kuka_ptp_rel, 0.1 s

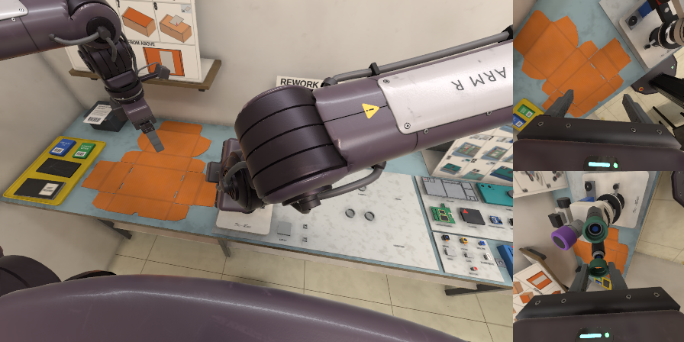R joints 113 9 -90 128 -69 -18 112, 353 121 309, 45 43 -78, -86 -2 -51, 36. L joints 130 58 -130 100 -83 19 -100, 475 353 264, 0 0 -100, -72 -70 0, 92. Torso joints 731. Base. Camera 126 14 671, 56 9 -82, 16 -99 0

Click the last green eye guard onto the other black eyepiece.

R: PTP_REL {A1 -0.76, A2 0.21, A3 -0.89, A4 -0.18, A5 0.61, A6 -0.99, A7 -0.83}
R: GRIP(25.8)
